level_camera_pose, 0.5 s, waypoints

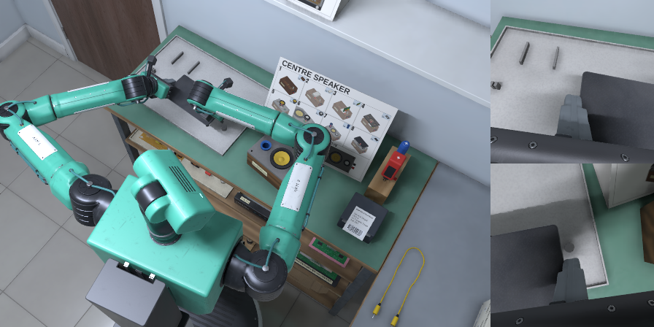R -78 1381 925, 22 94 26, 78 -1 -63, 0. L -255 1378 1068, 45 65 62, 80 2 -60, 0. Base. Camera 1506, 1 88 47, 100 -1 0
R481845481522594526578499437000 L436844517545565562580502440000 B500500500

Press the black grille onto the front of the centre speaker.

R503840459523594525575499434000 L462839496549564559576501435000
